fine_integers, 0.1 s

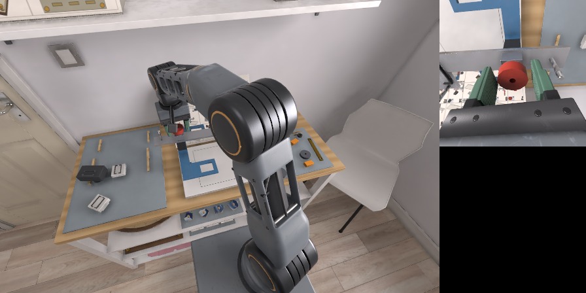R 502 169 283, -1 0 -100, -11 99 0, 53. Base. Head -15 50. Camera 15 147 737, 62 -17 -77, -26 -97 0
50189,16866,28343,1764,-31281,41,5314,0,0,0,-2609,8715

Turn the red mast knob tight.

50136,16830,28357,1754,-31285,38,3214,0,0,0,-2595,8715
